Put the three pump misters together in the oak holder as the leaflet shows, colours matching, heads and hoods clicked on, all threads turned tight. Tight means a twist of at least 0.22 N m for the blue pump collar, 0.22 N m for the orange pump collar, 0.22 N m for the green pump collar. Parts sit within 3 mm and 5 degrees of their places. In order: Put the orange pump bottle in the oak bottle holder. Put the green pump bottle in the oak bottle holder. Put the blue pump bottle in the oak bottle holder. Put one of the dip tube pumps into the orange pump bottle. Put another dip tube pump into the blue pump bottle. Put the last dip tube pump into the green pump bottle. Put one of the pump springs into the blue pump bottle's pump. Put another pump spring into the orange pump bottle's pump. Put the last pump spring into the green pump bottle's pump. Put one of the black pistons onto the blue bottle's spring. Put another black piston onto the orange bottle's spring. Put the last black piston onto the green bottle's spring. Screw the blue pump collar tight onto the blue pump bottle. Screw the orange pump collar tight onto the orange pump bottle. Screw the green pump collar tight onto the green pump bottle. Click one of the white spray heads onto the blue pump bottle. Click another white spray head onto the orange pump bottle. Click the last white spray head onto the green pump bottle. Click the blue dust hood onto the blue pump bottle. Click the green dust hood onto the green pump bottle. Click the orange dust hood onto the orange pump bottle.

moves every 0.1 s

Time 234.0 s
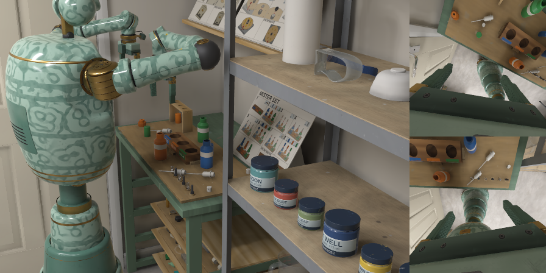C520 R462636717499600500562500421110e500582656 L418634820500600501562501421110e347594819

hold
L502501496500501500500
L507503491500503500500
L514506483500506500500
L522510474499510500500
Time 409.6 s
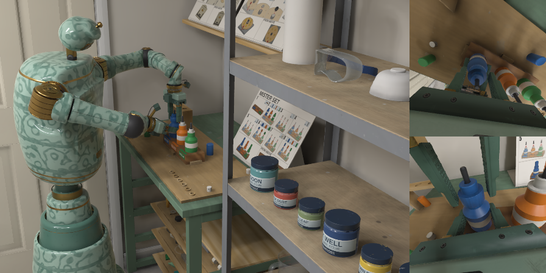C520 R469698808579535551555499416050e432659711 L467685808499600500562500422049e430629870

L500500500500501499483
hold
L499499500500500500500
hold
hold
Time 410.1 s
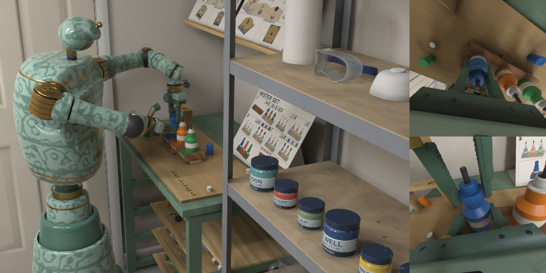C520 R469698808578535551555500416050e432659711 L467685808500600500562500421038e430629870

L500499499500500500492
hold
hold
L499499499499523500500
L499499499499545499500
L500500499499552499500
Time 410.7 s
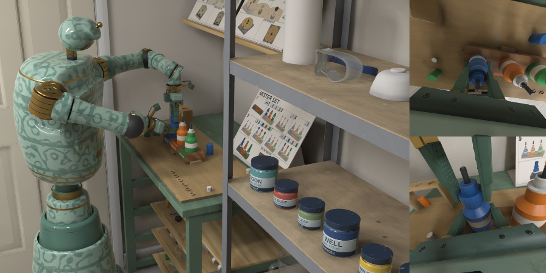C520 R469697808579534551555499416050e432659711 L467685808500600501523501403038e430630870

L500500499499553500500
L500499499499553500500
L500499499499553499500
L500499499499553499500
L500499499499553500500
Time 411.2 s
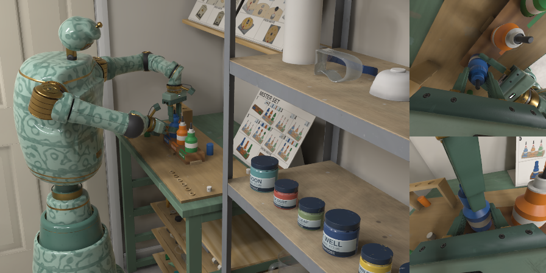C520 R469697808579535551555499416050e432659711 L467685808500600501430500429038e431633870

L500500499499553500500
L500500499499553499500
L499499499499553499500
L499499499499553500500
L500500499499553500500
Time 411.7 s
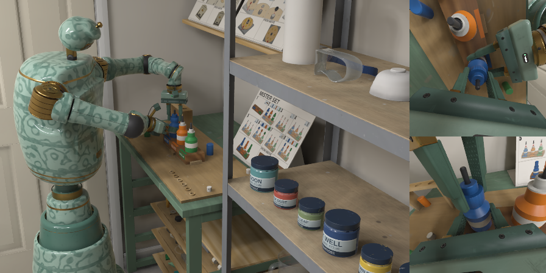C520 R469697808579535551555500416050e432659711 L467686808500600501402500522038e431637870

L500500499499552500500
L500499499499552500500
L500499499498553500500
L500499499498553500500
L500499499499552499500
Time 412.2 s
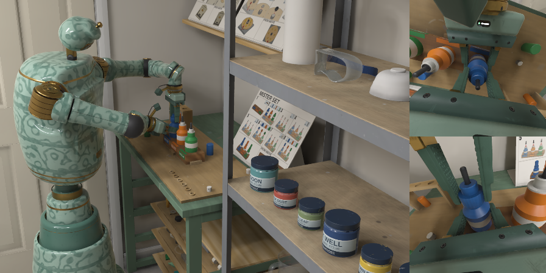C520 R469697808578535551555500416050e432659711 L467686808499600501467499594038e431641869

L500499499499552499500
L500499499499553500500
L500500499498553500500
L500500498498552500500e499514497
L500499498498552500500
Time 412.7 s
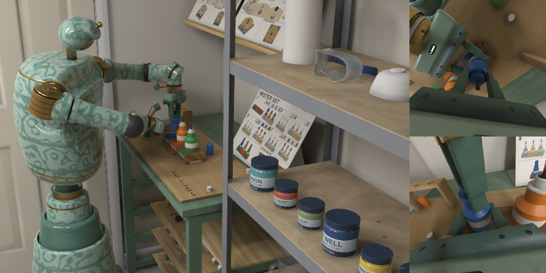C520 R469698808579535551555500416050e432659711 L467686808500600501562499579038e430646868

L500499498498552500500
L499499498498553500500
L499499498498553500500
L499499498498552500500
L499499498499549500511e500515494
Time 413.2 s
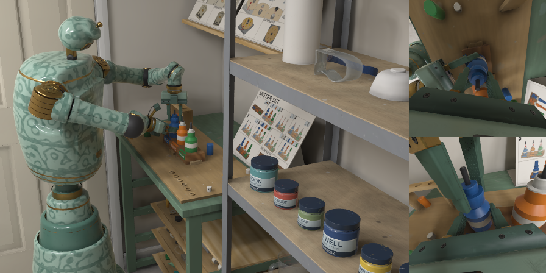C520 R469697808579535551555500416050e432659711 L467686808500600501600500490038e430652866

L499499498499530500500
L500500498499510501500
L500500500
L499499500500496500500
L499499500500479500500
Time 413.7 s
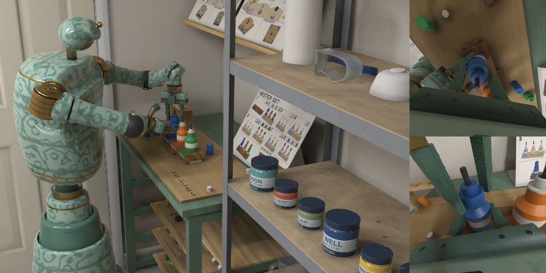C520 R469697808579534551555499416050e432659711 L467686808500600500598500479049e430655865

L499500501500461500500
L499500501500453500500
L500499500500451500500
L500499499500451500500
L499499500501452500500
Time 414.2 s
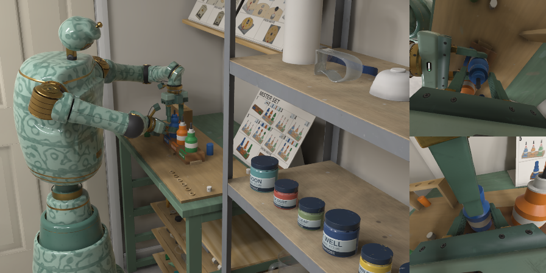C520 R469697808579534551555499416050e432659711 L467686808500600500577500564049e430648867

L499499501501452500500
L500499500500452500500
L500500500500452500500
L499500501500452500500
L499499500500452500500
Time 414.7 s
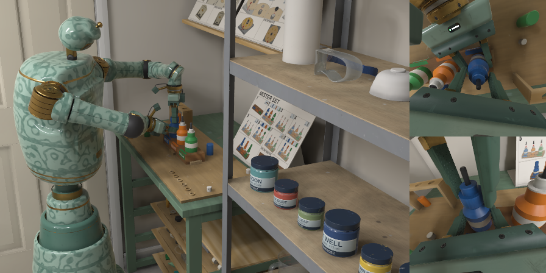C520 R469698808579535551555499416050e432659711 L467686808500600500495500600049e430643869

L499499500500451501500
L499500500501451501500
L500500500501455500500
L500499500500473500500
L499499501500491500500
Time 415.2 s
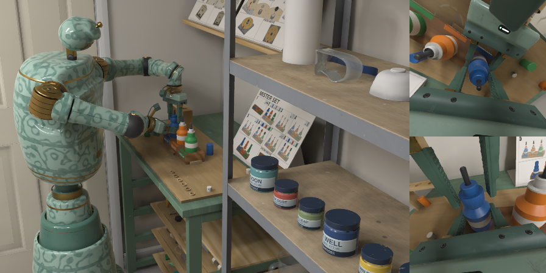C520 R469698808579535551555499416050e432659711 L467686808500600500430500572049e430639870

L499499500
hold
L499499500500501500479
hold
hold
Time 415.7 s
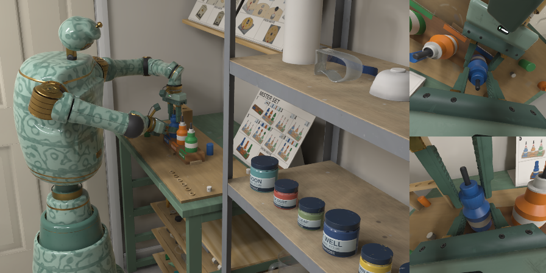C520 R469698808579535551555499416050e432659711 L467686808500600500430500572038e430639870

hold
hold
hold
L500500499499519499500
L500500499499538499500
L500499499499544499500e500512497
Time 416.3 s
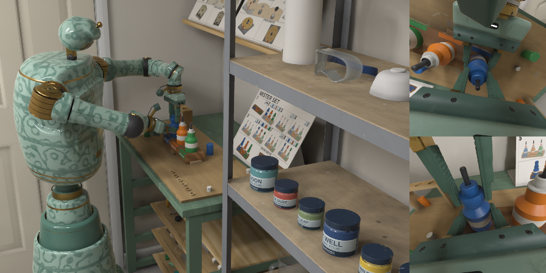C520 R469698808579535551555499416050e432659711 L467686808500600500453499588038e430640869

L500499499499545499500
L500500499499545499500
L501500498499544499500
L501499498499540499500
L500499499498534499500
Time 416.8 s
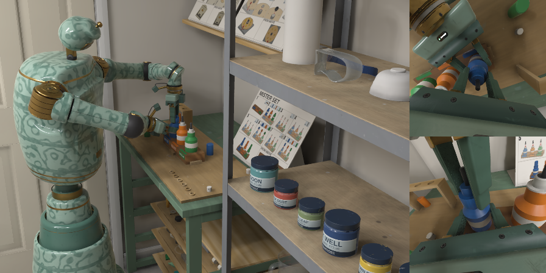C520 R470698808579535551555500416050e432659711 L467686808500600501532499595038e431645868

L500499499498527499500
L500499499499521500500
L500499498499515500500
L500500498499511500500
L500499498499507500500
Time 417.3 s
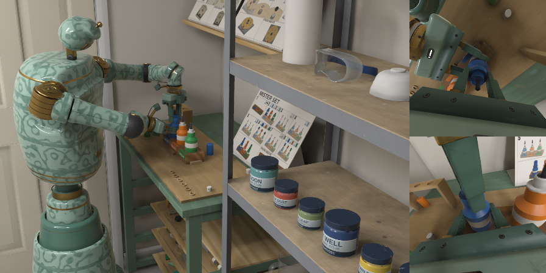C520 R469698808579535551554500416050e432659711 L467686808500600501563500578038e430647868

hold
hold
L499499499499507499500
L499499499499512499500
L499499499499509500500
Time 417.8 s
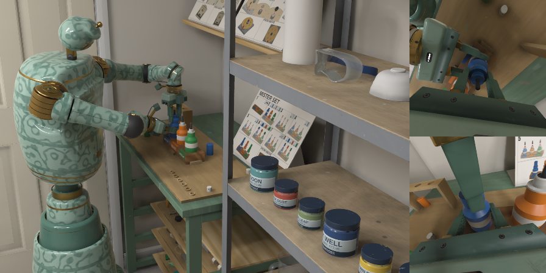C520 R469697808579534551554500416050e432659711 L467686808501600500570499571037e430648868

hold
hold
R499500501500498500524 L499499499500503500512
hold
hold
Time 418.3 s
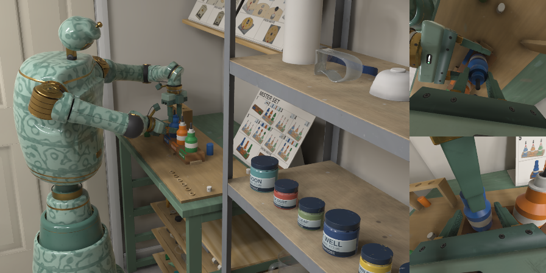C520 R469698809579535551555500416074e432659711 L467686808501600500573499569037e430648868

L499500499499501501500
hold
hold
hold
hold
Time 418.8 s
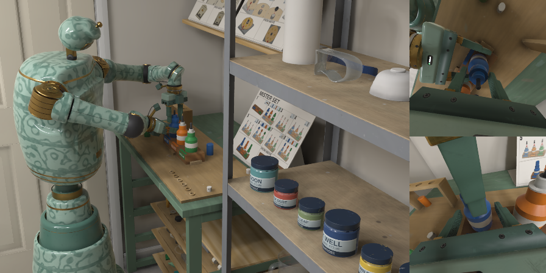C520 R469698808578535552555500417074e432659711 L467686808500600500573501568049e430648868

R494497496 L500492501
R488494492 L500482501
R481491486500500502500 L499468500501499500500
R477488481498499504500e505497482 L499458500
R478485477493496509500e510485477 L500457499
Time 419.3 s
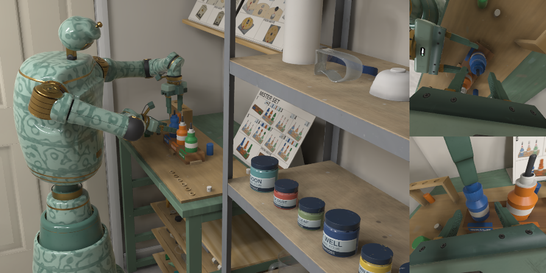C520 R462694803577538552556500417074e433659705 L467673808500600500573500568049e432640868

R481483474489493514500e514474474 L500463500e505471499
R483482472486491516500e514465473 L500474500e502476500
R483482472485490517500e512459476 L500484500e500485500
R483481471484491518500 L499493500e500493500
R484480470483491518500 L499498500
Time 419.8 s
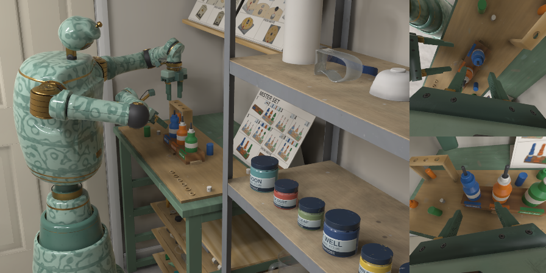C520 R452684788552569549569500427074e440640691 L467661808500600500573500568049e434630867

R484480470482490517500
R483479469481490516500
R483478469481490515500
R483478469481491515500
R484477468480491514500
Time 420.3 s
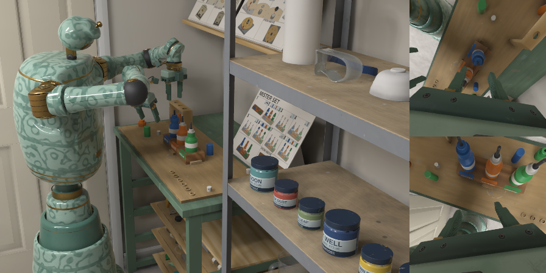C520 R443672771521593529581500442074e439618684 L467661808500600500573500568049e434630867

R485477469480491513500e494469501
R487480474483492511500
R490484479486494509500
R493488485490496506500
R495492491493497504500
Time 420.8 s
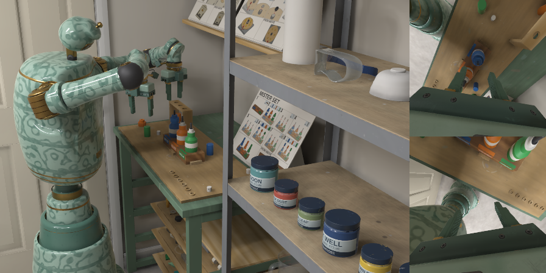C520 R437663758501600504589500454074e436605684 L467661808500600500573500568049e434630867

R498496496
R499498499
hold
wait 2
R500500500
hold
